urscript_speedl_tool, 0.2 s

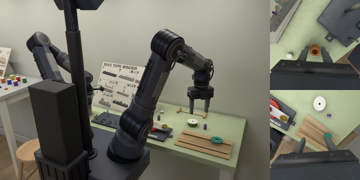R 295 511 1000, 0 100 0, 98 0 20, 65. L -295 644 1281, 0 100 0, 10 0 -100, 43. Base. Camera 663, -1 37 93, 100 2 0

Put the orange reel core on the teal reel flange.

speedl(in_tool([0.000, 0.000, 0.000, 0.00, 0.00, 0.00]), a=5) # right
rq_move(104) # right
speedl(in_tool([0.000, 0.000, 0.000, 0.03, 0.02, -0.04]), a=5) # left
rq_move(213) # left
set_base([0.000, 0.000, 0.00])
